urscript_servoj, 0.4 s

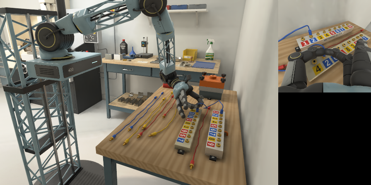R joints -7 67 31 107 63 -87 66, 761 167 946, 71 -58 -40, -62 -78 2, 0, tips 0 -11 156, 30 107 171, 0 6 158, -30 95 176. Torso joints 649. Base. Camera 775 -762 1350, -32 88 -35, 94 34 0
servoj([-0.1290, 1.1714, 0.5473, 1.8599, 1.0934, -1.5190, 1.1558])
rq_move(255)
set_thumb([0.000, -0.011, 0.156])
set_index([0.030, 0.107, 0.171])
set_middle([0.000, 0.006, 0.158])
set_ring([-0.030, 0.095, 0.176])
set_torso([0.649])
set_base([0.000, 0.000, 0.0000])

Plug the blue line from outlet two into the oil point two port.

servoj([-0.1304, 1.1192, 0.5772, 1.9110, 1.1304, -1.5364, 1.1443])
rq_move(212)
set_thumb([0.000, -0.025, 0.159])
set_index([0.030, 0.121, 0.160])
set_middle([0.000, 0.024, 0.160])
set_ring([-0.030, 0.124, 0.158])
set_base([0.000, 0.000, -0.0003])
